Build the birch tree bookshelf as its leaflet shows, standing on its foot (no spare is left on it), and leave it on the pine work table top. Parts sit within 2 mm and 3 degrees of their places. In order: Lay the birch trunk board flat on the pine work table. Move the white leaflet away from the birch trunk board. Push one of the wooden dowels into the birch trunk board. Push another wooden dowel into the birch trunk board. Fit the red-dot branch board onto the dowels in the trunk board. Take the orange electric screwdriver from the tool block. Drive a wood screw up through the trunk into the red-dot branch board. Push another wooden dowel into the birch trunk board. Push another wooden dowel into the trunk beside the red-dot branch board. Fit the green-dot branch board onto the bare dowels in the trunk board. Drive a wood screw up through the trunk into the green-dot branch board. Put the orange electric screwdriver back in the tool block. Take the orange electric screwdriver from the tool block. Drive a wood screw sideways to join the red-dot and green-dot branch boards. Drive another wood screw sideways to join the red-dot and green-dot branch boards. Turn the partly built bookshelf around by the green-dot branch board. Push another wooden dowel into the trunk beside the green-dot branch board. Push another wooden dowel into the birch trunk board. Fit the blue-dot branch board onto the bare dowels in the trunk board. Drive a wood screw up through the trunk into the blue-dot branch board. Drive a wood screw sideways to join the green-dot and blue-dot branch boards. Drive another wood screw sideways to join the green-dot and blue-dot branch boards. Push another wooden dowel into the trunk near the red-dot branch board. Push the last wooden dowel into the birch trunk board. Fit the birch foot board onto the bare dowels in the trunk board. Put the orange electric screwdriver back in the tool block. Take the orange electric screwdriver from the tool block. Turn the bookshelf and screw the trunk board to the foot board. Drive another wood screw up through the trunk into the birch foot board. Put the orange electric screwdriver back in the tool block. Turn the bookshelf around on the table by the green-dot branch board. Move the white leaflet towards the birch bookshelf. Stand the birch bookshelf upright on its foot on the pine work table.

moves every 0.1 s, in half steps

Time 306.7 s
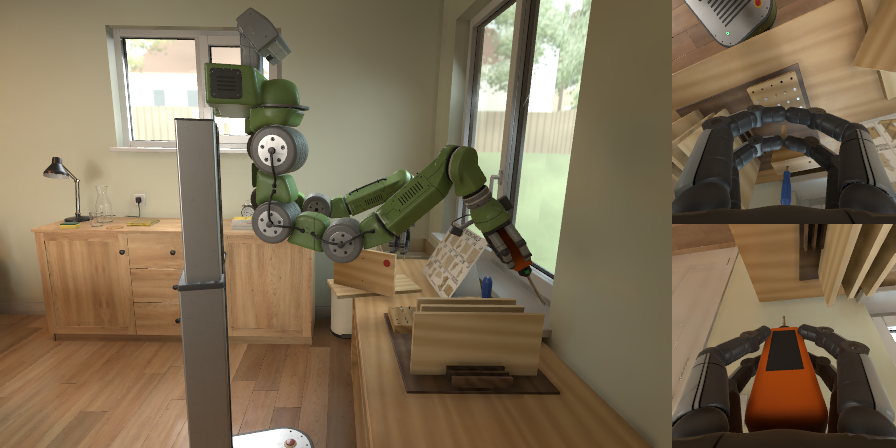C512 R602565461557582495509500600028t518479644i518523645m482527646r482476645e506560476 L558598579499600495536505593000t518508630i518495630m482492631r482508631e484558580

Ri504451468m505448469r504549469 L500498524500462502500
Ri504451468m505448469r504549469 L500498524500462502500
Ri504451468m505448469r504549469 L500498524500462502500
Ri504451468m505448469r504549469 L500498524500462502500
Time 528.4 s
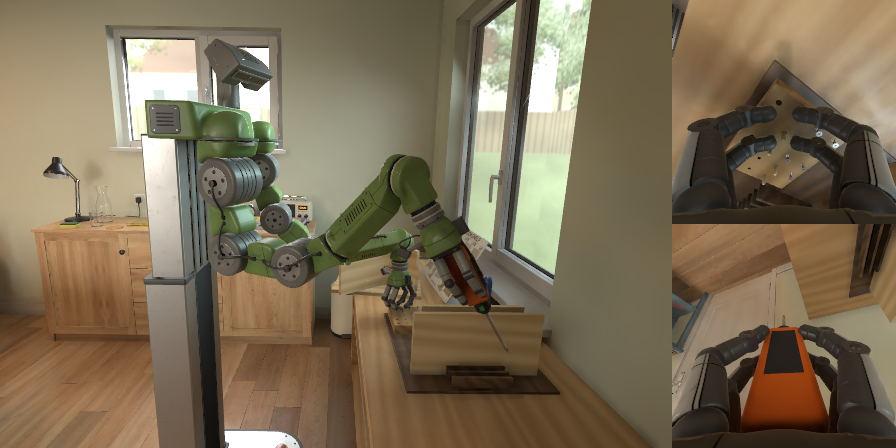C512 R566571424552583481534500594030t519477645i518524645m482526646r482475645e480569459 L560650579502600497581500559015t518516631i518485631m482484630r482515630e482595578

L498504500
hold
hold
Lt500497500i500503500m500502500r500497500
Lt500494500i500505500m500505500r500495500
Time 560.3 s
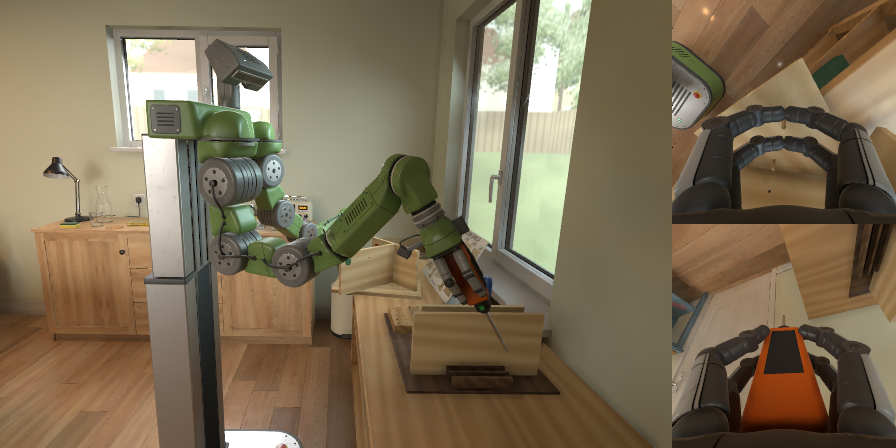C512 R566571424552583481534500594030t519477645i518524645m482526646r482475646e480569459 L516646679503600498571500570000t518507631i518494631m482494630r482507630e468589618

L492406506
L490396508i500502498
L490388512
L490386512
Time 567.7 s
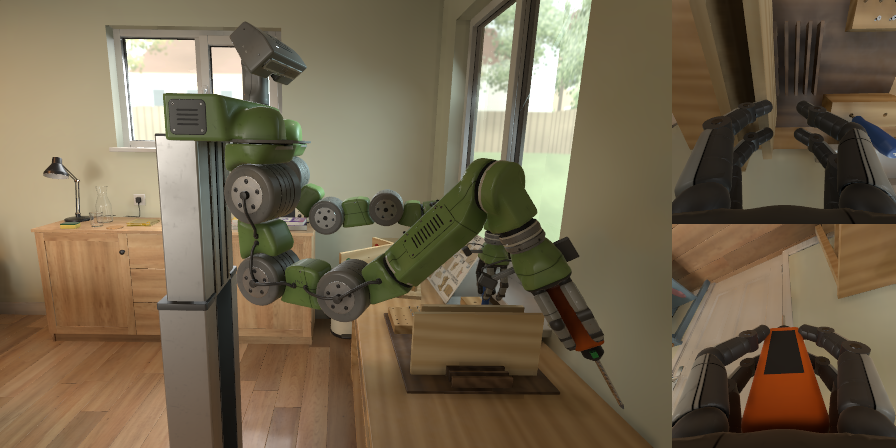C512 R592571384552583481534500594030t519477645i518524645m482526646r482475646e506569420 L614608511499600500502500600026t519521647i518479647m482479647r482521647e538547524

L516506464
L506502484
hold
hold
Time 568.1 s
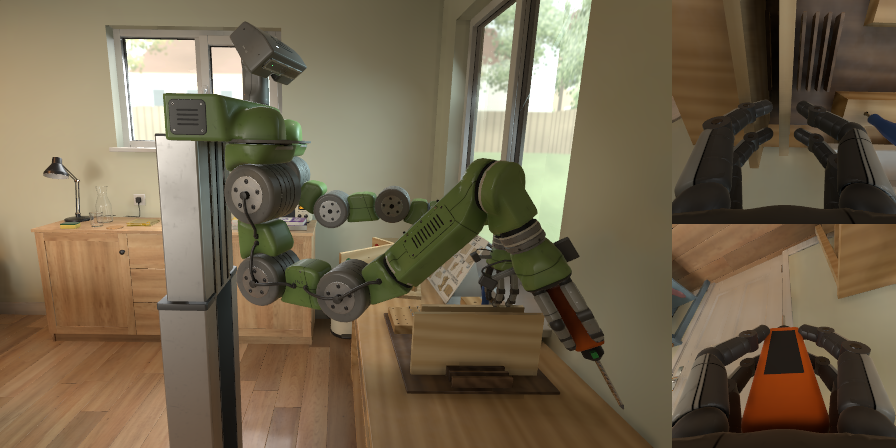C512 R592571384552583481534500594030t519477645i518524645m482526646r482475646e506569420 L616609505500600500500500600026t519521647i518479647m482479647r482521647e540544521

hold
hold
hold
L494500504
L494500506
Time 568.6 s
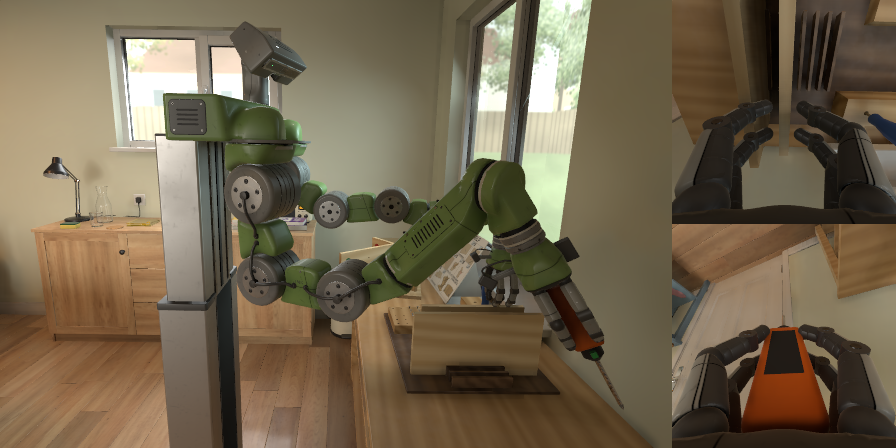C512 R592571384552583481534500594030t519477645i518524645m482526646r482475646e506569420 L616609505500600500500500600026t519521647i518479647m482479647r482521647e540545522

L494498506500498500500
hold
hold
hold
L496504504
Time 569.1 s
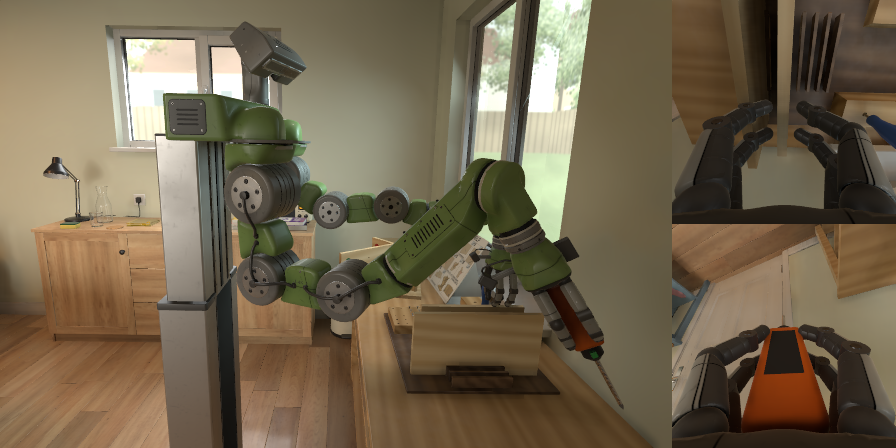C512 R592571384552583481534500594030t519477645i518524645m482526646r482475646e506569420 L616609506500600500499500600026t519521647i518479647m482479647r482521647e540545522

L498510504
L498516504
L498516504
L496518504
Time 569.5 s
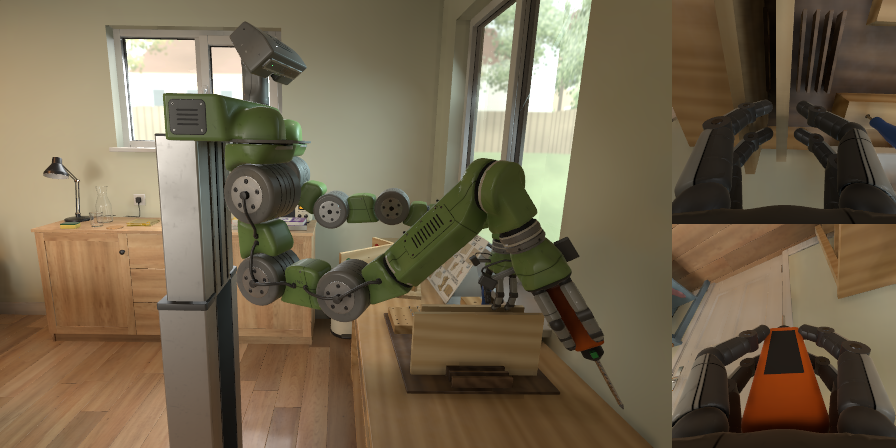C512 R592571384552583481534500594030t519477645i518524645m482526646r482475646e506569420 L616612506500600500499500600026t519521647i518479647m482479647r482521647e540546522

L496518502
L496518502
L496514502
L496506502
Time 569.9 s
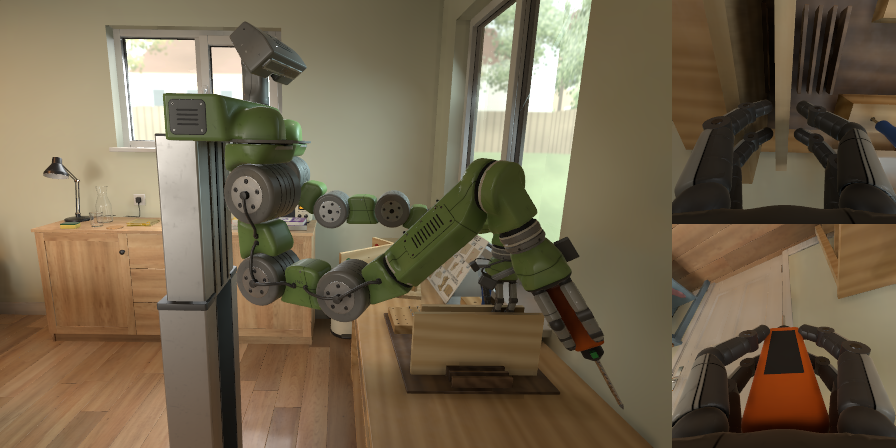C512 R592571384552583481534500594030t519477645i518524645m482526646r482475646e506569420 L617616506500600500499500600026t519521647i518479647m482479647r482521647e540548522

L494504502500498500500
hold
hold
Lt500497500i500503500m500503500r500497500
Lt500495500i500505500m500506500r500494500
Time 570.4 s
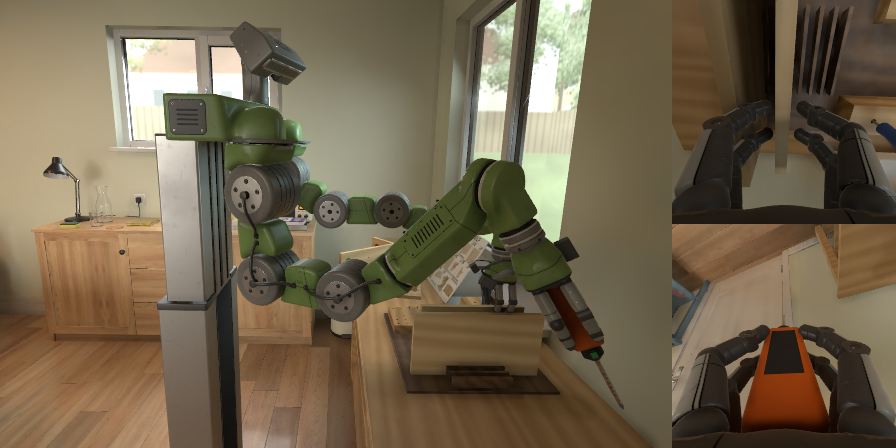C512 R592571384552583481534500594030t519477645i518524645m482526646r482475646e506569420 L616617506500600500498500600026t519521647i518479647m482479647r482521647e540548522

L496500504t500495500i500505500
Lt500495500i500505500m500506500r500494500
Lt500495500i500506500m500506500r500494500
L496496502t500495500i500506500m500506500r500494500
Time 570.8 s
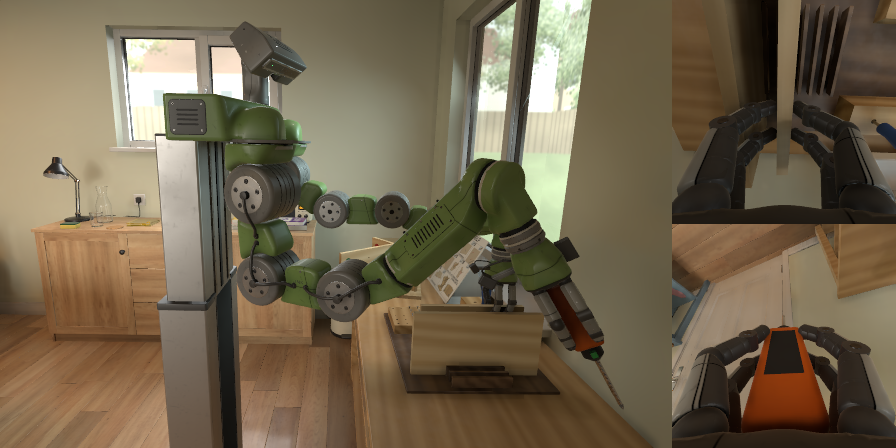C512 R592571384552583481534500594030t519477645i518524645m482526646r482475646e506569420 L616617506500600500499500600014t519515647i518485647m482485647r482514647e540548522

Rt500535481i499450464m499450472r499550469 Lt500499499i500501499m500502499r500498499
Lt500485493i500521490m500523489r500478489
Lt500472483i500539474m500541473r500460473
Lt500463475i500549460m500550458r500451459
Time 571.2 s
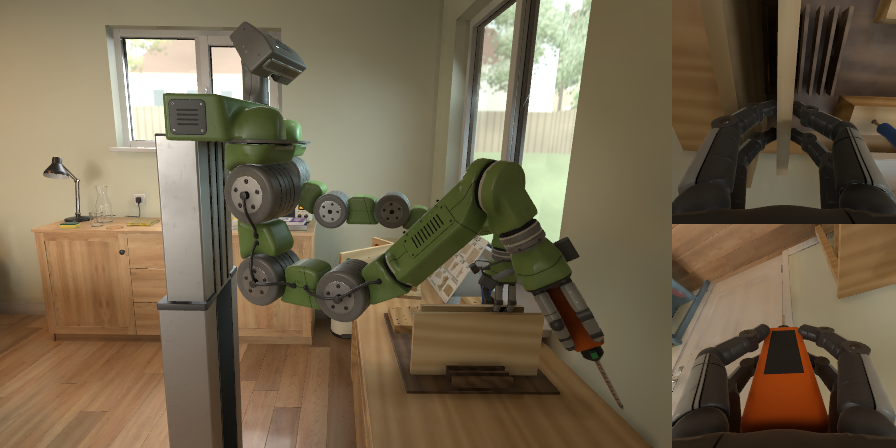C512 R592571384552583481534500594030t520478645i518524645m482526646r482475646e506569420 L616617506500600500499500600009t519512646i518487646m482487647r482512646e541548522

Li500548461m500549459
Lr500452461
Lt500466477
hold
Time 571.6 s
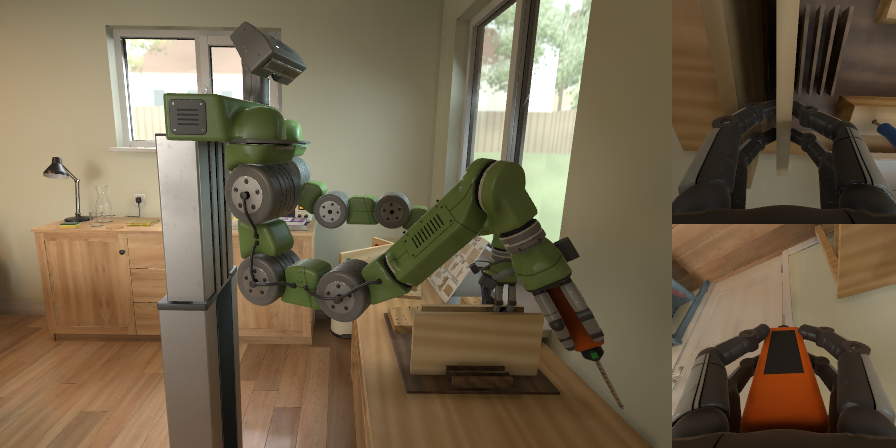C512 R592571384552583481534500594030t520478645i518524645m482526646r482475646e506569420 L616617506500600500499500600008t519512645i518488646m482488646r482511646e540548522

hold
hold
hold
hold
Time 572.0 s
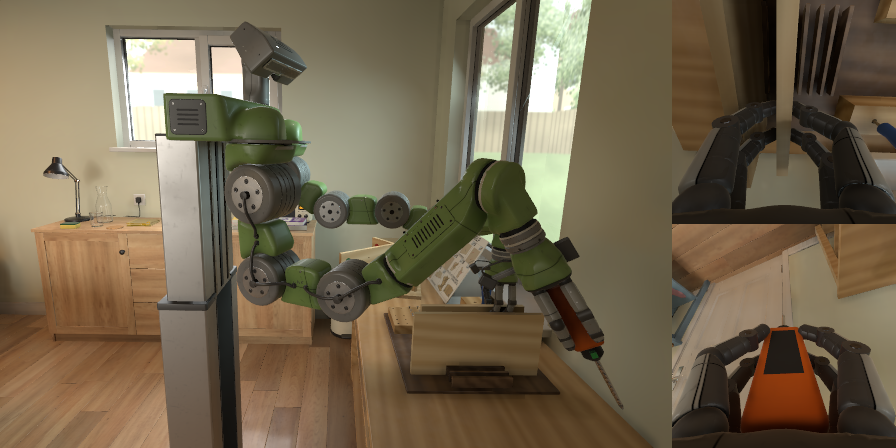C512 R592571384552583481534500594030t520478645i518524645m482526646r482475646e506569420 L617617506500600500499500600008t519512645i518488646m482488646r482511646e540548522

hold
hold
L494494504
hold
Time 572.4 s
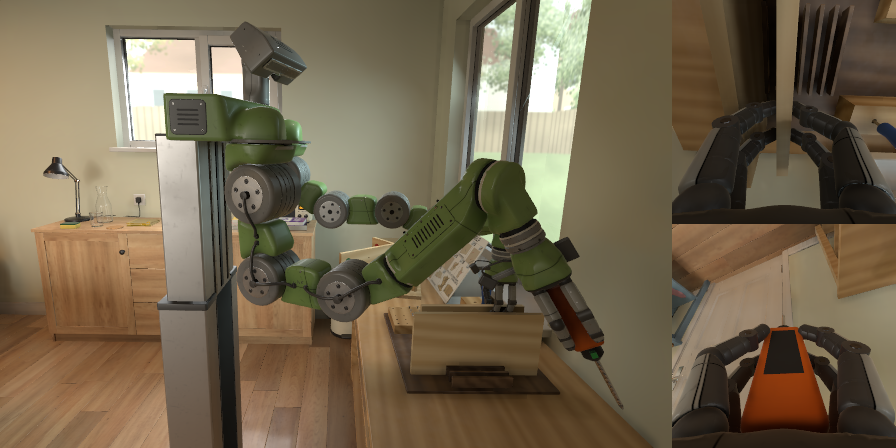C512 R592571384552583481534500594030t520478645i518524645m482526646r482475646e506569420 L616617506500600500499500600008t519512645i518488646m482488646r482511646e540548522

L494494502
hold
hold
hold
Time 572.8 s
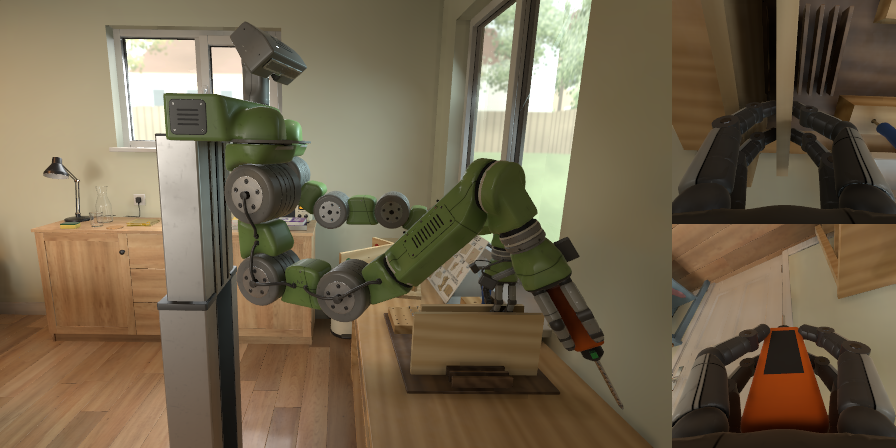C512 R592571384552583481534500594030t520478645i518524645m482526646r482475646e506569420 L616617506500600500498500600008t519512645i518488646m482488646r482511646e540549522

hold
L494488504
L494478504
L494464502
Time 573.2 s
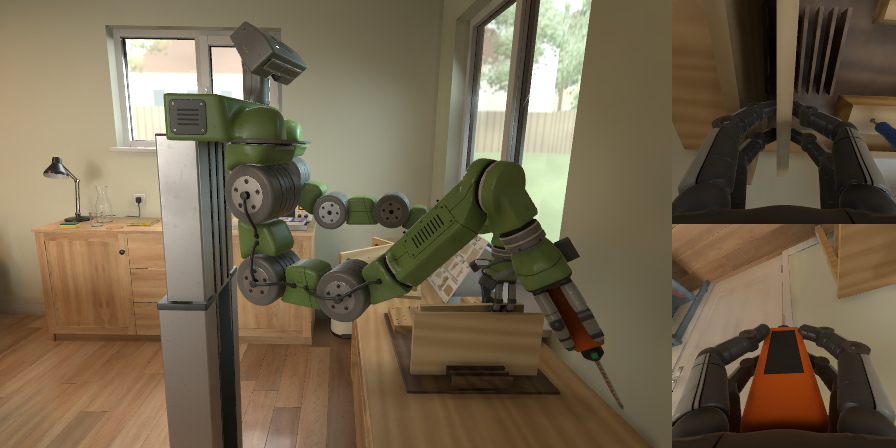C512 R592571384552583481534500594030t520478645i518524645m482526646r482475646e506569420 L616616506500600500498500600008t519512645i518488646m482488646r482511646e540548522

L494452502
L494432502
L494412502
L494394502
